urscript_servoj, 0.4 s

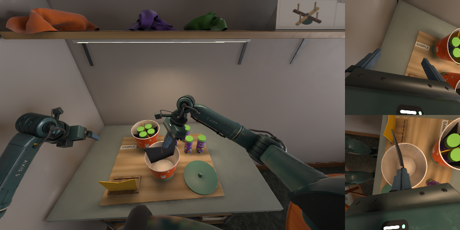R joints 54 30 -51 97 -100 92 -46, 455 -70 212, -9 43 -90, 98 19 0, 2. L joints 34 34 -18 104 -145 94 21, 554 288 227, 51 -3 -86, -5 -100 1, 110. Torso joints 485. Base. Camera 114 -20 628, 78 -19 -59, -23 -97 0
servoj([0.9403, 0.5252, -0.8948, 1.7002, -1.7521, 1.6120, -0.7974]) # right
rq_move(251) # right
servoj([0.5951, 0.6010, -0.3150, 1.8128, -2.5232, 1.6480, 0.3609]) # left
rq_move(0) # left
set_torso([0.485])
set_base([0.000, 0.000, 0.0000])

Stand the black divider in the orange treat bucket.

servoj([0.8257, 0.5216, -0.9617, 1.6134, -1.8430, 1.4643, -0.9108]) # right
rq_move(255) # right
